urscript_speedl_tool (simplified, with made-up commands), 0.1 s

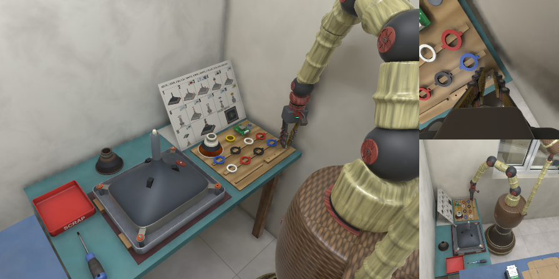R 380 796 979, 0 100 0, 98 0 21, 20. Base. Camera 834, 3 63 77, 100 -5 0

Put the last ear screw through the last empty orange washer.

speedl(in_tool([0.000, 0.006, 0.001, 0.00, 0.00, 0.00]), a=5)
rq_move(255)
set_base([0.000, 0.000, 0.00])
